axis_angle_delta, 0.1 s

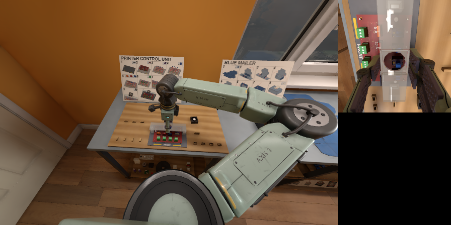R 582 36 78, 0 1 -100, 100 1 0, 47. Base. Head 4 48. Camera 235 6 568, 67 5 -74, 7 -100 0

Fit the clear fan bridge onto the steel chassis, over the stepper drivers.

rotation: 0.64 0.77 0.00 0.7; gripper: 6.2
base: 0.0 0.0 0.0
